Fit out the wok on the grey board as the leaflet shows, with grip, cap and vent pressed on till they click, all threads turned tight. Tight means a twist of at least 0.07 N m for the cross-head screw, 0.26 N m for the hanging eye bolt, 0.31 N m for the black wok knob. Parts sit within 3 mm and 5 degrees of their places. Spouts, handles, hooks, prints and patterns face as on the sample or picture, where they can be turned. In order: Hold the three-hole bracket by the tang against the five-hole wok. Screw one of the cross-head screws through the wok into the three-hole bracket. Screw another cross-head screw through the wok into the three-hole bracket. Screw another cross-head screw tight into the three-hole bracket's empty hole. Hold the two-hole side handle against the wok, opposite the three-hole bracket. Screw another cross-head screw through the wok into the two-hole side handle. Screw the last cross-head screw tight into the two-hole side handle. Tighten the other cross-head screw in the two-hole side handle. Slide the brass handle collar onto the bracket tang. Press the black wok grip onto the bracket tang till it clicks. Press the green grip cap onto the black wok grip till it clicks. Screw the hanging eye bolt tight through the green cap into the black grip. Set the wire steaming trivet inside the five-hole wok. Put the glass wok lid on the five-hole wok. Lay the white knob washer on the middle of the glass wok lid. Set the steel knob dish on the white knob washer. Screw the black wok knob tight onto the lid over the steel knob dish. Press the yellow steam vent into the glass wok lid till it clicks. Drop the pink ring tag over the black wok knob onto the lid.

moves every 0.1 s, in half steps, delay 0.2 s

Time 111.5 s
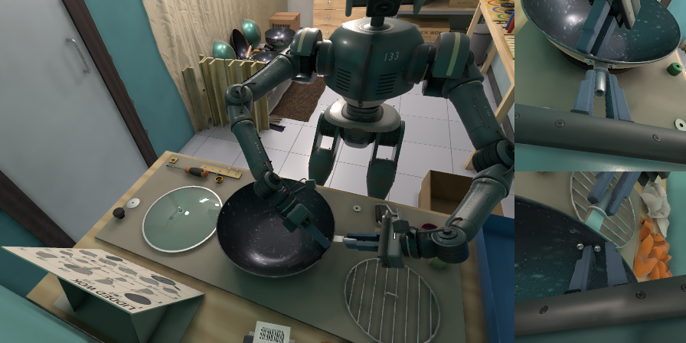C544 R528668343565554446510424435015e474612441 L540663343416541536540501592014e640635376

R502496498435460539500
R500496498426456544500
R500496498422454543500
R500496498422454543500
R502498500422454543500
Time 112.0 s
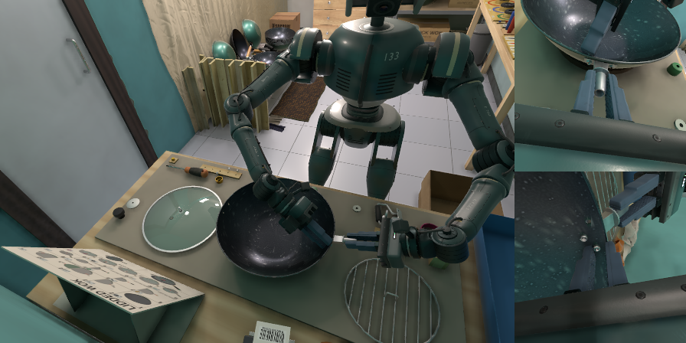C544 R529667343568544442548413490015e473622445 L540663343416541536540501592014e640635376

R502498502424454543500
R502498502424454543500
R504498502422454543500
R506498503422454543500
R506498503429458540500
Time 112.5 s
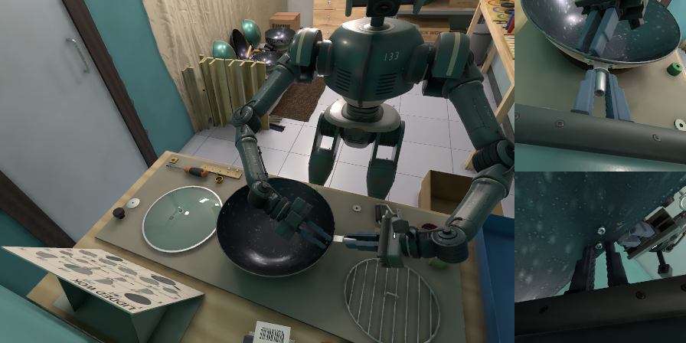C544 R529666343577533446563457564015e477635447 L540663343416541536540501592014e640635376

R506498501439462535500
R506498501457474523500
R506496499479488510500
hold
R506496499498498500500
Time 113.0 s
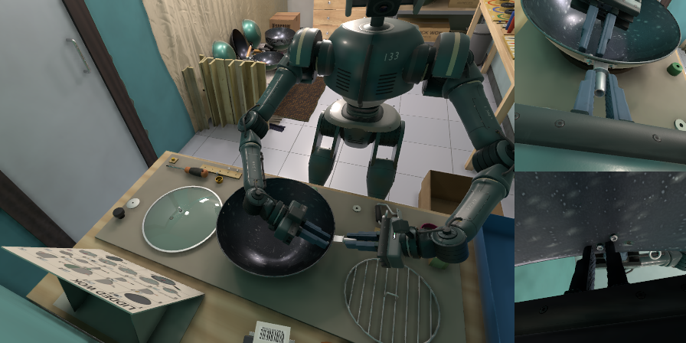C544 R529667344584531455543515589015e482638443 L540663343416541536540501592014e640635376

hold
hold
R506496497500500500496
hold
R508496499500500500496
R508498499504502496497
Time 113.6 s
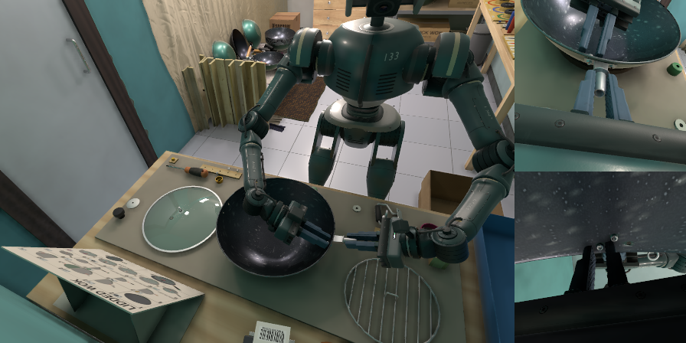C544 R529666344584531455542516589014e483638443 L540663343416541536540501592014e640635376

R506498497522512486500
R505496495541524475497
R503498492559536465500e480490512
R503498492569544458500
R503498492576548455500
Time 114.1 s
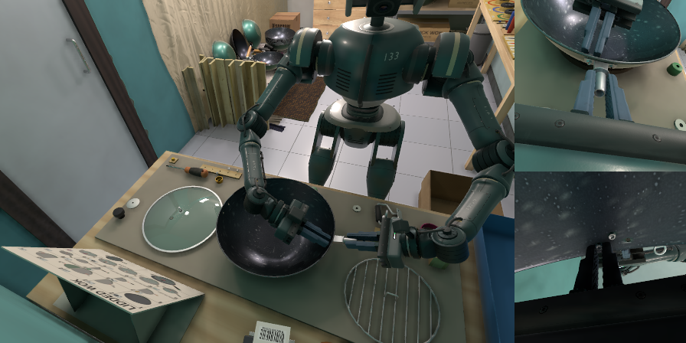C544 R529666344582532453550499587007e481638444 L540663343416541536540501592014e640635376

R503500492578548455500
R503500492576548455500
R503500494576548455500
R503502494576548453500
R502502496576548453500
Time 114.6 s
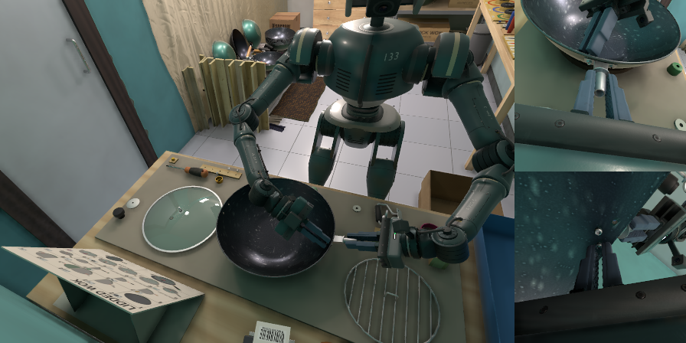C544 R528667343573538443564432537007e475632447 L540663343416541536540501592014e640635376

R502502496576548453500
R502502496576548455500e503436478
R504502498567544460500
R504500498552536468500
R504500496531522479500
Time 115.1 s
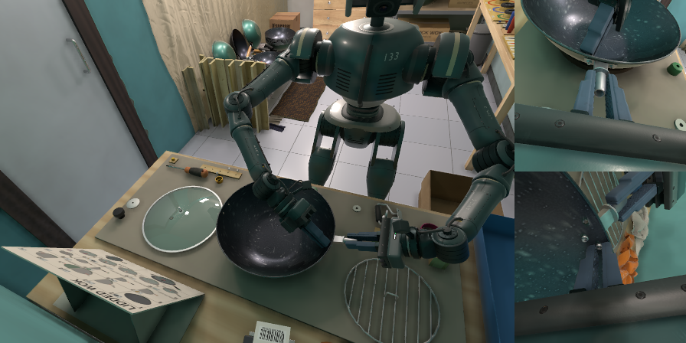C544 R528668343565551444530414458007e473618443 L540663343416541536540501592014e640635376

R504498496
hold
hold
R504498496498502496508
hold
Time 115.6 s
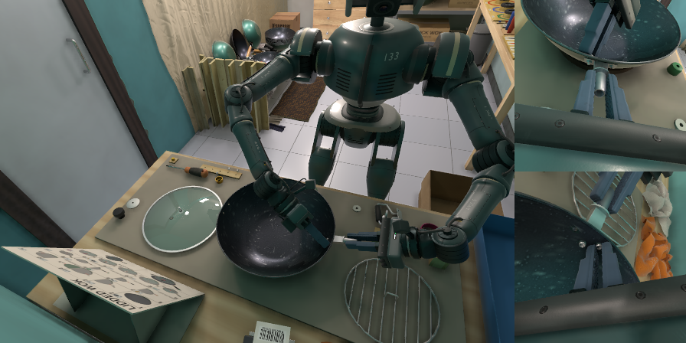C544 R528668344564556447510425434007e474612441 L540663343416541536540501592014e640635376

hold
hold
R500500498489494505500
R500500498470482517500
R500500496450472528500
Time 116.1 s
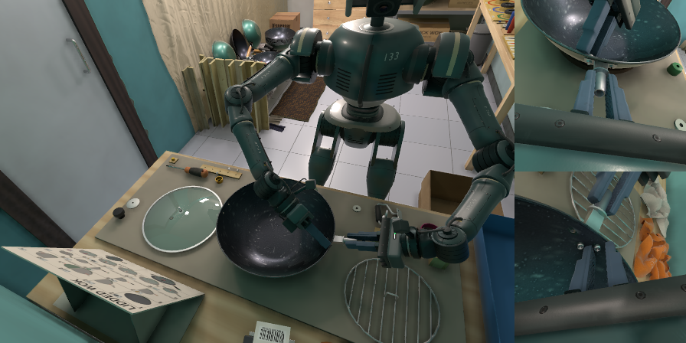C544 R528668343564554446509425435015e474613441 L540663343416541536540501592014e640635376

R500498496435462537500
R500498498427456542500
R500498498422454543500
R500496498422456545500
R502496500422454543500
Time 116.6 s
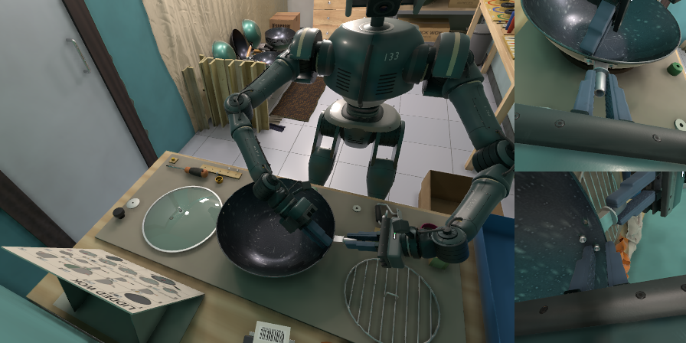C544 R529667343568545442544412482015e473623445 L540663343416541536540501592014e640635376

R504498502424454543500
R504498502424454543500
R504496500422454543500
R506498503422454543500
R506498503429458540500
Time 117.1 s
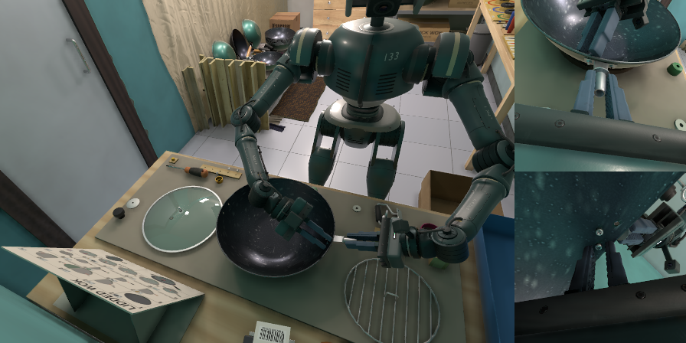C544 R529666343576534445564450558015e477636447 L540663343416541536540501592014e640635376

R508498501437462535500
R506498499457474525500
R506496499479488510500
hold
R506498497498498500500
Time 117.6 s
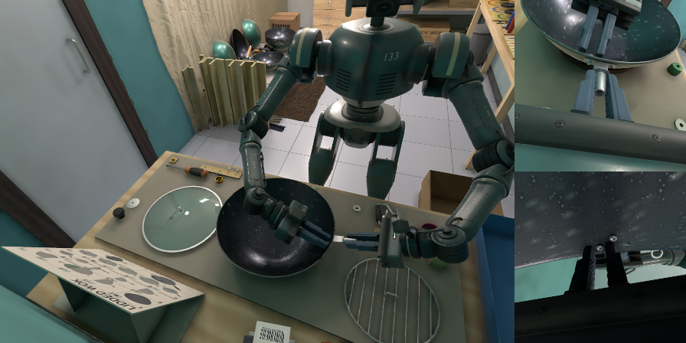C544 R529667344583532455544513589015e483639443 L540663343416541536540501592014e640635376

hold
hold
R506496499500500500496
hold
R508496499500498498497
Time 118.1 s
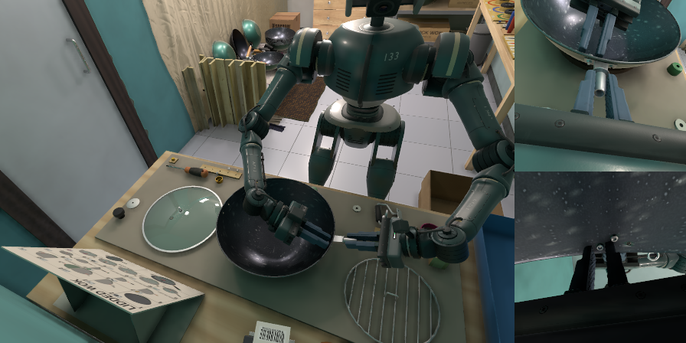C544 R529667344584531455542516589015e483639443 L540663343416541536540501592014e640635376

hold
R506498497500500500497
hold
hold
hold
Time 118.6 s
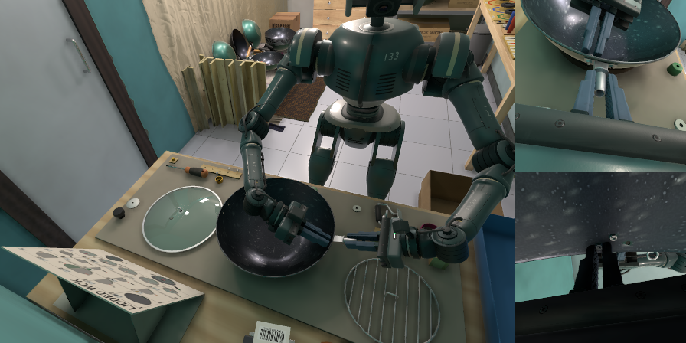C544 R529666344584531456541516590007e483639443 L540663343416541536540501592014e640635376

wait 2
R504498496511508493500
R505496495530520481500e489494507
R503498492550532470500
R503498492565540461500
R503498492574546456500
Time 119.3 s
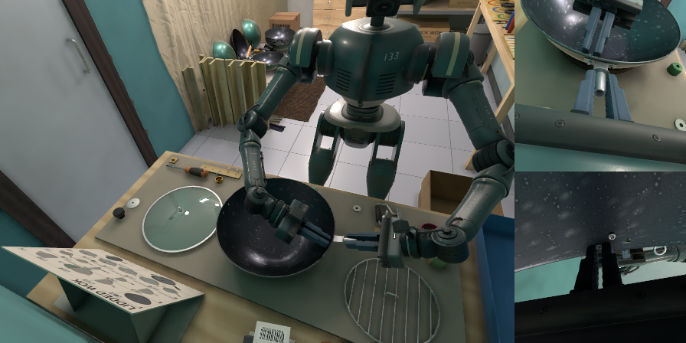C544 R529666344582531453550499587007e482638444 L540663343416541536540501592014e640635376

R501500492578548455500
R501500492578548455500
R501500494576548455500
R503502494576548453500e481448494
R503502494576548453500
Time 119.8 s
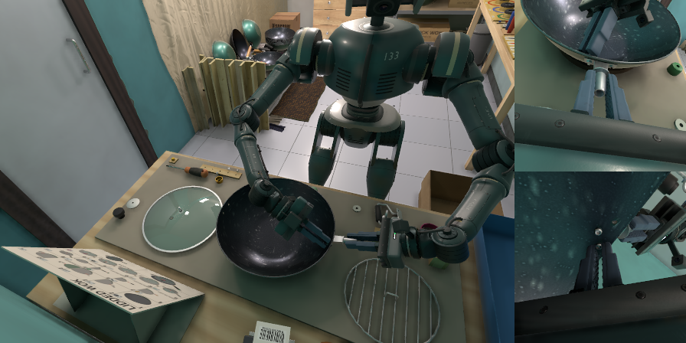C544 R528667343573538443564432537007e476634447 L540663343416541536540501592014e640635376

R502502496578548455500
R502502496578550455500
R504502496572546456500
R504502498561540463500
R504500496541528473500
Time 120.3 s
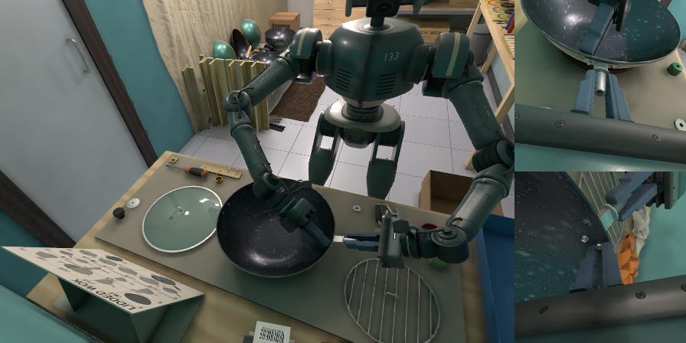C544 R528668343565551444530415458007e473619444 L540663343416541536540501592014e640635376

R504498496520514486500
R504498496505506495500
hold
hold
R504498496498502498508
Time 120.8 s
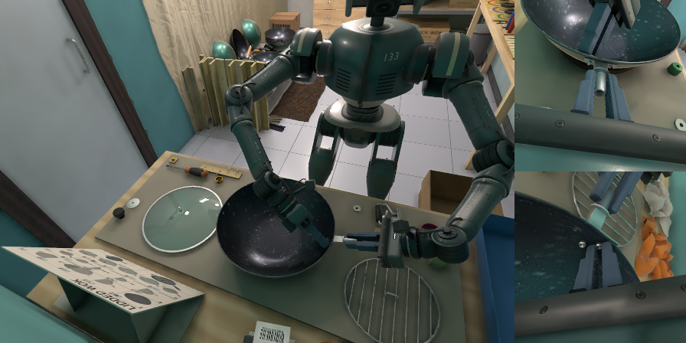C544 R528668344564556447510425434007e474612441 L540663343416541536540501592014e640635376

hold
hold
hold
R502500498489494505500
R502500498470482517500
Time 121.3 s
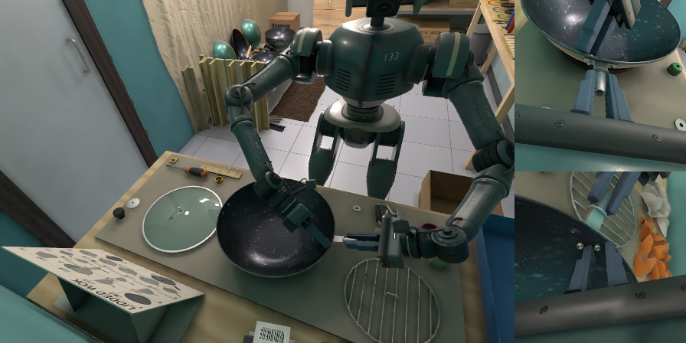C544 R528668343564555446509425435015e474612441 L540663343416541535539501592014e640635376

R502498496450470528500
R502496498435460537500
R502496498427456542500
R500498498424454543500
R500496498422454543500
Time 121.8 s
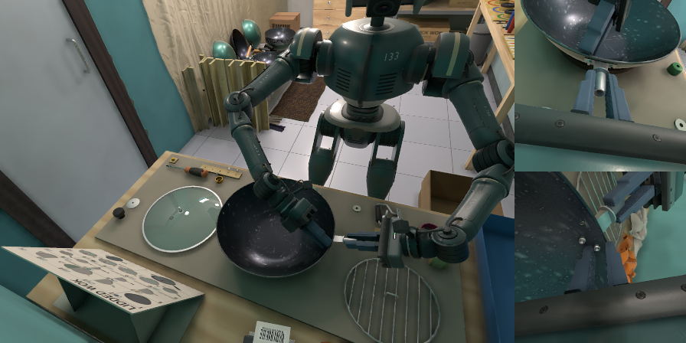C544 R529667343567547442540412474015e473619444 L540663343416541535539501592014e640635376

R502498500422454543500
R504498502422454543500
R504498502424454543500
R506496501422454543500
R506498501422454543500
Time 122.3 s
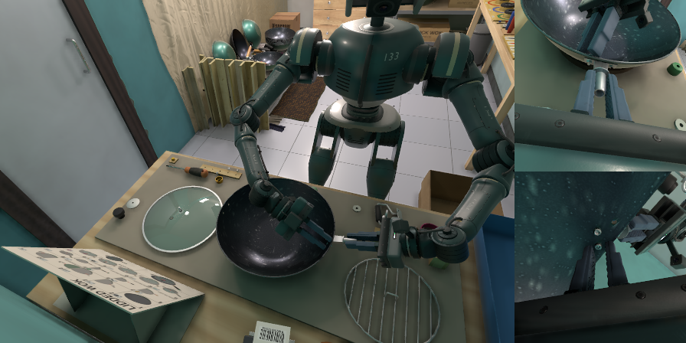C544 R529666343576535444564444552015e476634447 L540663343416541536540501592014e640635376

R506498501429458540500
R508496501437464535500
R508496499455474523500
R508496499479486510500
hold
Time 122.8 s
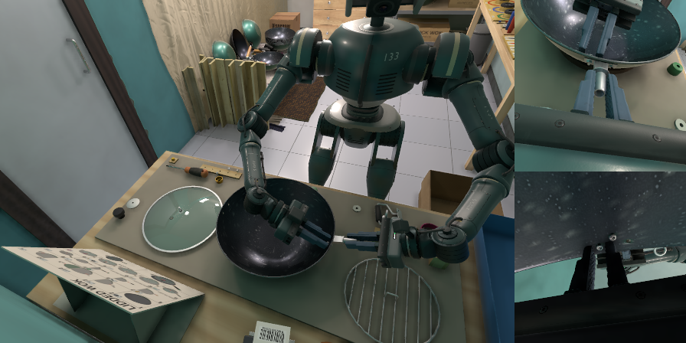C544 R529667344583532454545510589015e482639444 L540663343416541535540501592014e640635376

hold
R506496497498500500496
hold
R508496499500498500497
hold
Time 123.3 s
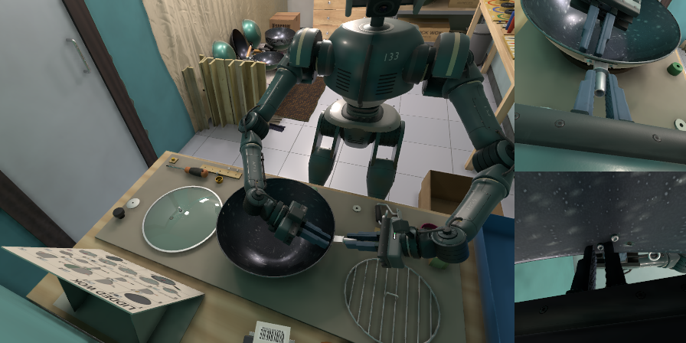C544 R529666344584531455542516589011e483639443 L540663343416541535540501592014e640635376

R506496497500500498497
hold
hold
hold
R506496497504502498500
R505496495520512488500
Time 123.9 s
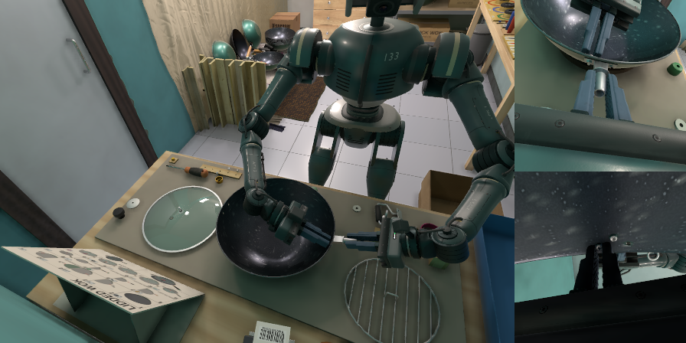C544 R529666344584531455542516589007e483639443 L540663343416541535540501592014e640635376

R505496495541524475500
R503496492559536465500e480490514
R503498492569544458500e474482513
R503498492576548455500e475478511
R501500492578548455500
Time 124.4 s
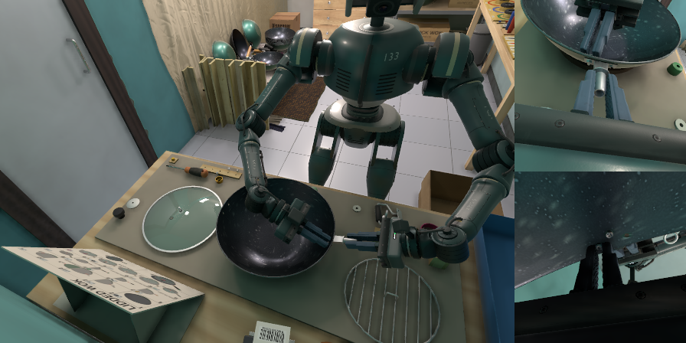C544 R529666344580532449558479579007e480638445 L540663343416541535540501592014e640635376

R501500492578548455500
R501500492576548455500
R503502494576548455500
R503502494576550453500
R502502496578550453500
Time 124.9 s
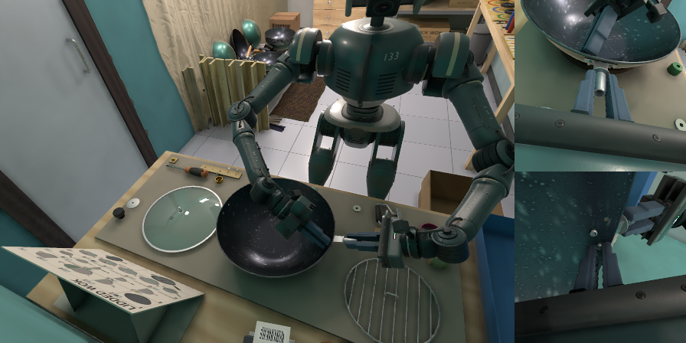C544 R528667343570541442558420514007e474630447 L540663343416541535540501592014e640635376

R502502496576548455500
R504502496565542459500
R504500496552534468500
R504500496531522479500
hold
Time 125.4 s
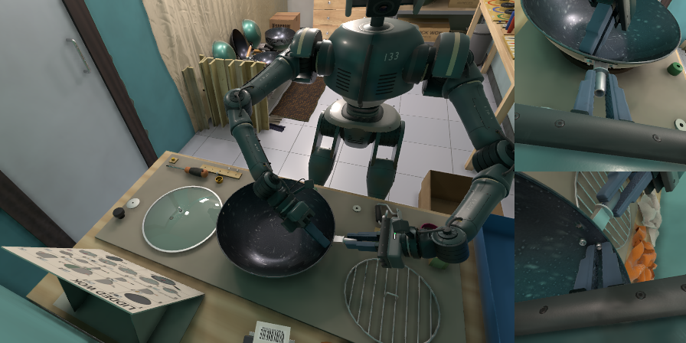C544 R528668343565553445517420443007e473616443 L540663343416541535540501592014e640635376

hold
hold
R505498495500502498508
hold
hold
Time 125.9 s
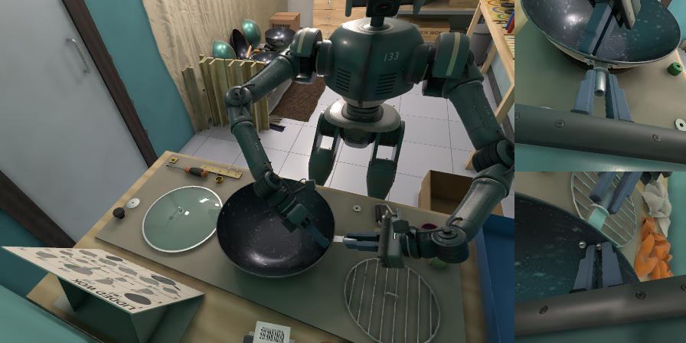C544 R528668343564555446510425435008e474614441 L540663343416541535540501592014e640635376

hold
R502500498489494505500
R502500498470482517500
R504498496448470528500
R504496498435460537500
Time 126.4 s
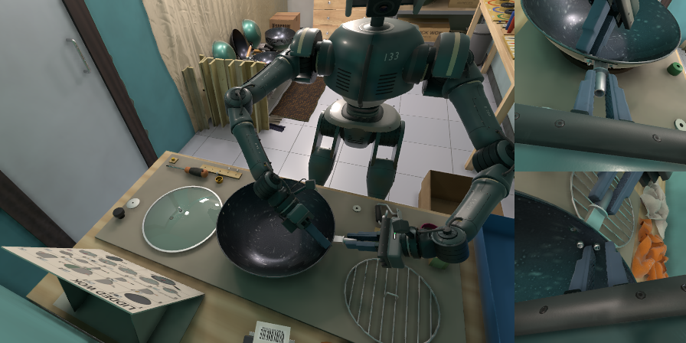C544 R528668343564554445514422439015e474614441 L540663343416541535540501592014e640635376

R504496498427454542500
R502498498424454543500
R500498498422454543500e511550511
R504498502422454543500
R504498502422454543500
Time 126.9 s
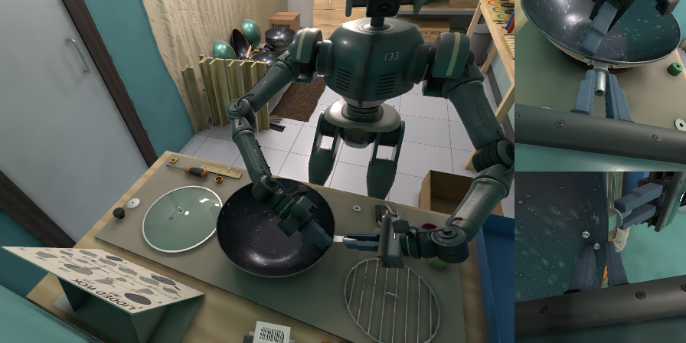C544 R529667342570542441555417506015e473627446 L540663343416541535539501592014e640635376

R504496502422454543500
R506496501422454543500
R506498501422454543500
R506498501429458540500
R508496501437464535500
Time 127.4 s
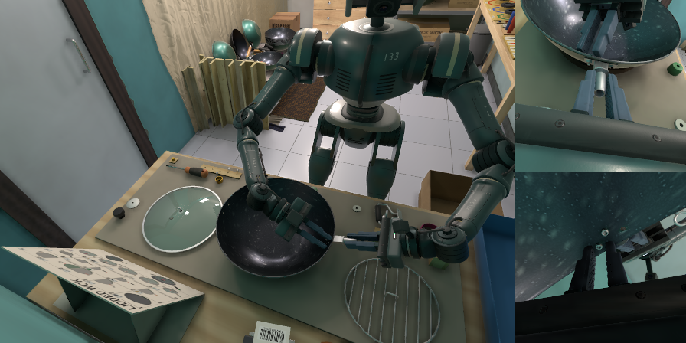C544 R529666344579532448560471575015e478637446 L540663343416541535539501592014e640635376

R508496499457474525500
R508496497479486512500
hold
R506496497
hold
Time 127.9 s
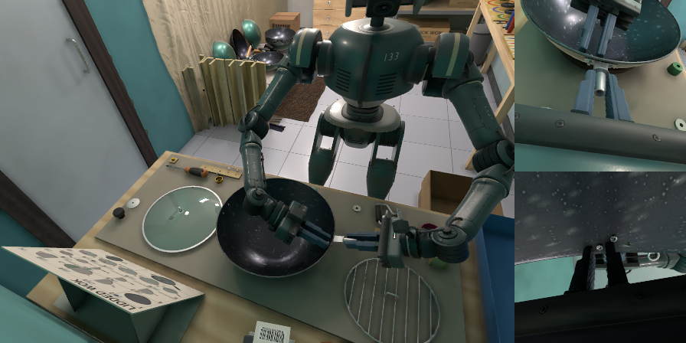C544 R529667344584532455542516589015e483639443 L540663343416541535540501592014e640635376

R506496497498500498496
hold
R508496499500498500497
hold
R506498497500500500497
hold
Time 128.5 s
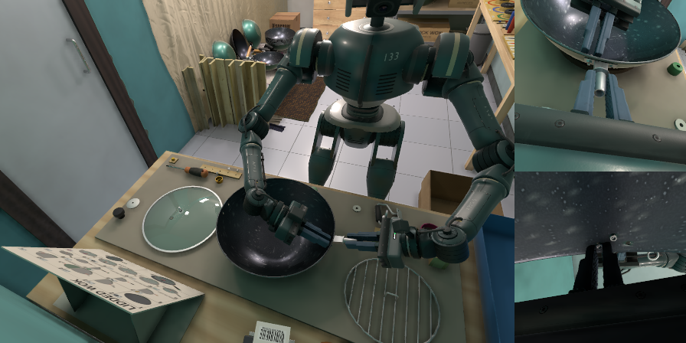C544 R529666344584531455542516590008e483639443 L540663343416541535540501592014e640635376

hold
hold
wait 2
R504498496511508493500
R505498495530520481500
R503498492550532470500
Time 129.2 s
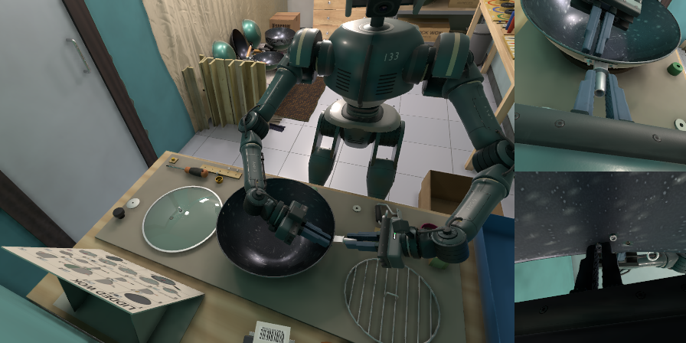C544 R529666344584532455542515590007e483639443 L540663343416541535540501592014e640635376

R503498492567540462500
R501498492576546457500
R501500492576548455500e475472509
R501500492576548455500
R501502494576548455500
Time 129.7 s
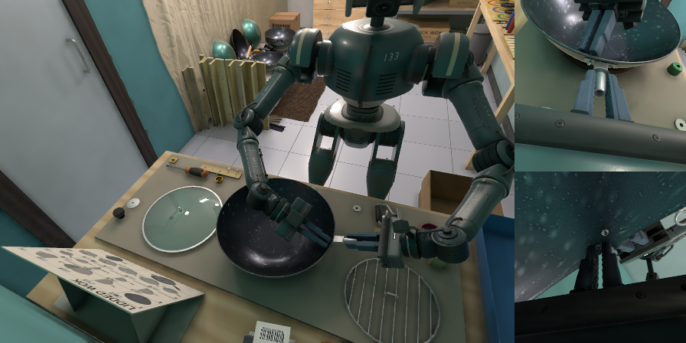C544 R529666343577534446564456564007e479637446 L540663343416541535540501592014e640635376

R503502494578548455500
R503502494578548453500
R502502496576548453500
R502502496576550455500
R504502498571546458500
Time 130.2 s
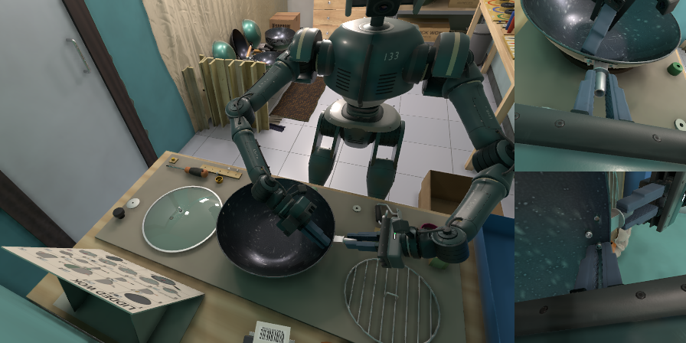C544 R528668343568545442548413489007e473626446 L540663343416541535540501592014e640635376

R504502498561540463500
R504500496541528473500
R504498496520514484500
hold
hold
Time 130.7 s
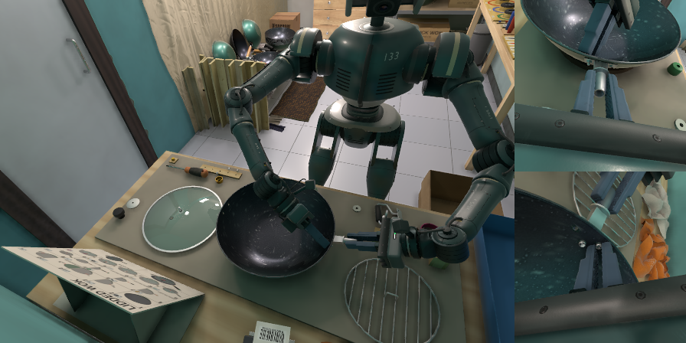C544 R528668343564555447511425435007e474614442 L540663343416541535540501592014e640635376

R504498496498502498508
hold
hold
hold
R502498498496500502500
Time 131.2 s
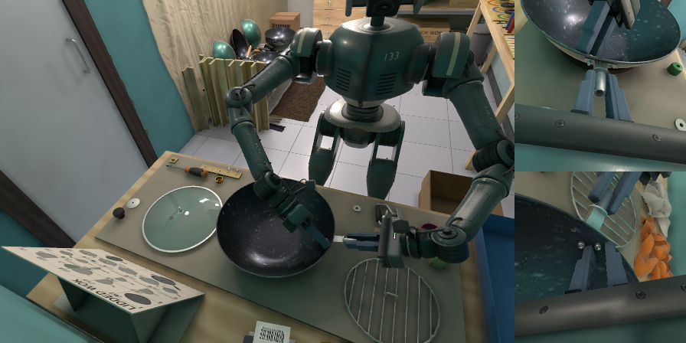C544 R528668343564555447510425435015e474614441 L540663343416541535540501592014e640635376

R502498496480490512500
R502498496459476521500
R504496496442464531500
R504494498429456540500
R502496498424454543500
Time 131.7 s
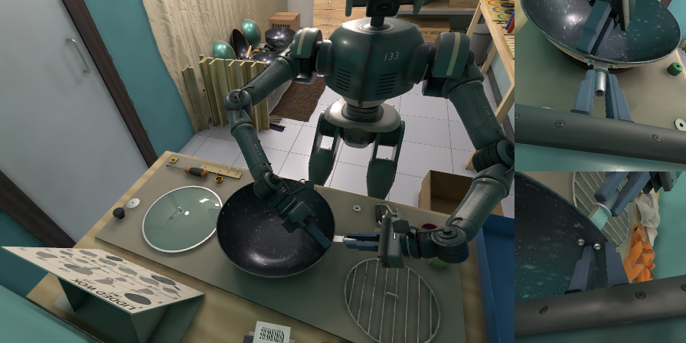C544 R528668343565551443525415453015e473617443 L540663343416541535540501592014e640635376

R500498498422456543500
R502498500422454543500
R504498502424454545500
R504498502424454543500e520532498
R504496500422454543500
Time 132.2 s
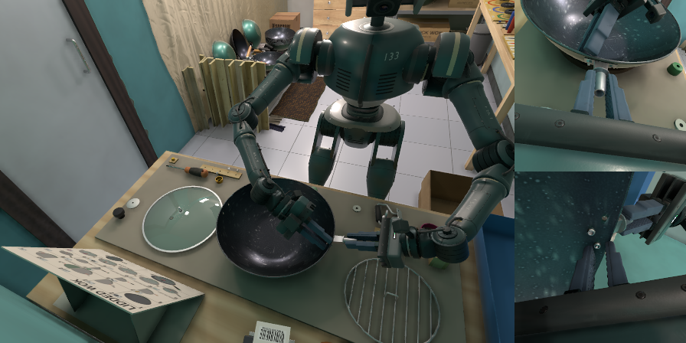C544 R529667343573538442562427530015e475632447 L540663343416541535539501592014e640635376

R506496501422454543500
R508498501424454543500
R508498501433460538500
R508496499444468530500
R508496499466480516500
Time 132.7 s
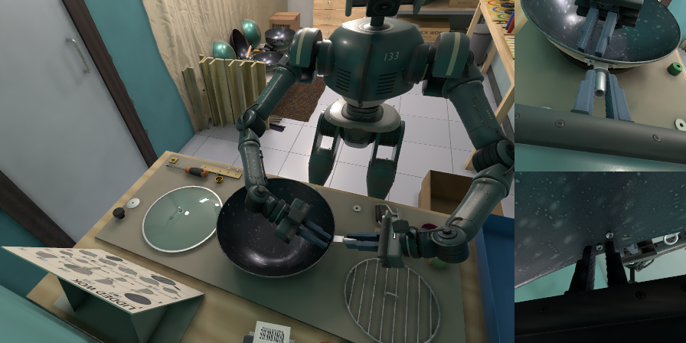C544 R529667344582532452553493585015e481638445 L540663343416541535540501592014e640635376

hold
hold
hold
R506496497500500500496
hold
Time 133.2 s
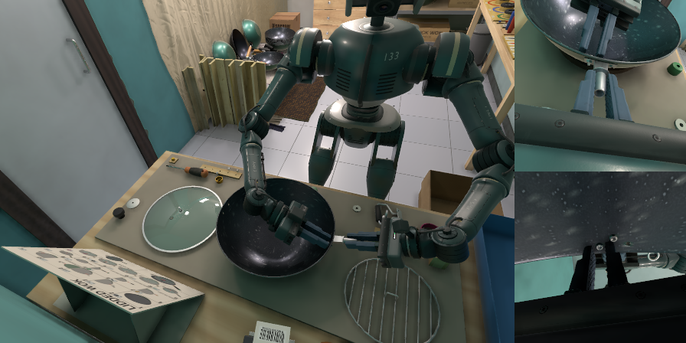C544 R529667344584531455542516589015e483639443 L540663343416541535540501592014e640635376

R508496499500498498497
hold
R506496497500500498497
hold
hold
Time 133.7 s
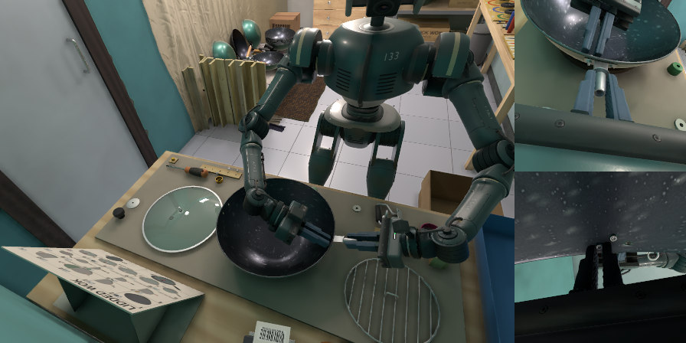C544 R529666344584531456542516590007e483639443 L540663343416541535540501592014e640635376

hold
R506496497502502498500
R505496495520512488500
R505496493539526476500
R505496493559538465500
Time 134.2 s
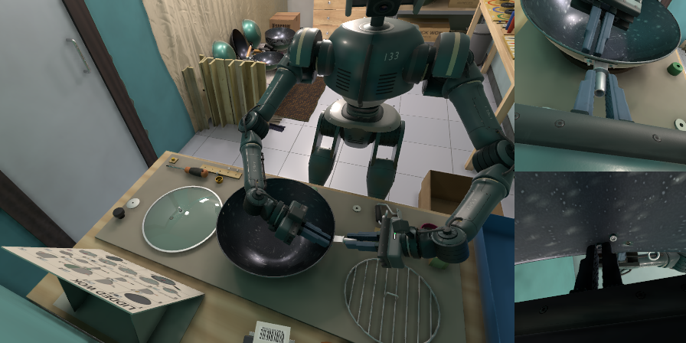C544 R529666344584532455543513589007e483639443 L540663343416541535540501592014e640635376

R503498492571544458500
R503498492576546455500
R503500492576548455500
R503500492576548455500e476460499
R503500492576548455500
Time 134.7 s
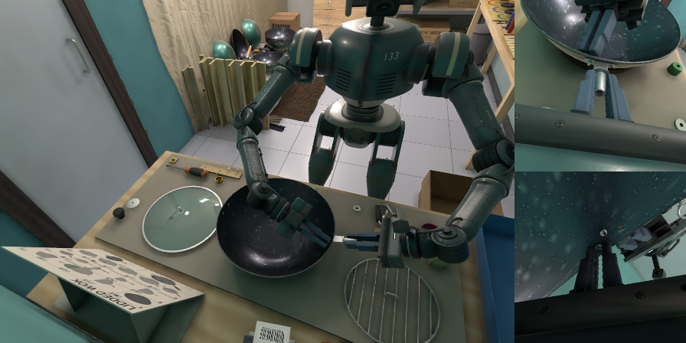C544 R529667343576534445564450558007e478637447 L540663343416541535540501592014e640635376

R503502494578548455500
R503502494578548455500
R503502494576550455500
R502502496574548456500
R502502496567542460500
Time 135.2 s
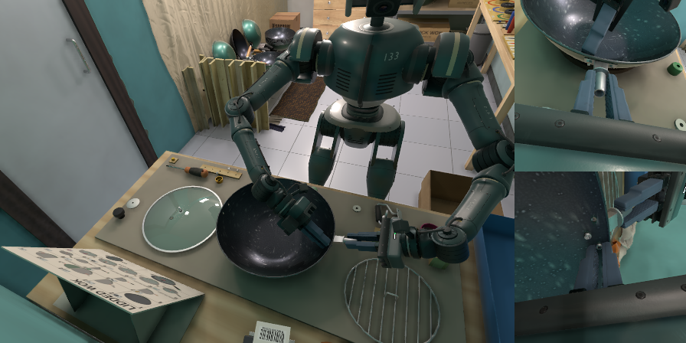C544 R528668343567546442544412481007e473625446 L540663343416541535540501592014e640635376

R504502496554536466500
R504500496531522479500
R505498495511510491500
R505498495
hold
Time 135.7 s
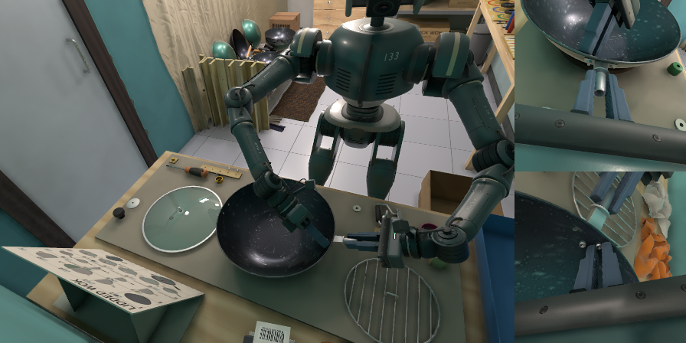C544 R528668344565555447510425434007e474614442 L540663343416541535540501592014e640635376

R505498495498502498508
hold
hold
hold
R502500496496500502500
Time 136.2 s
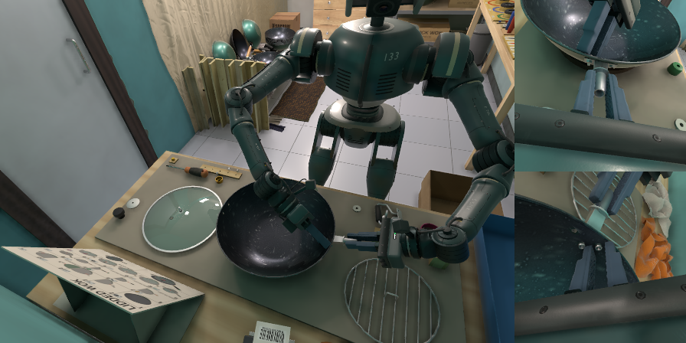C544 R528668343565555447509425434015e474614441 L540663343416541535540502592014e640635376

R502498496479490512500
R502498496459476521500
R502496496440464531500
R504494496429458540500
R502496496424456543500
R500498496422454543500
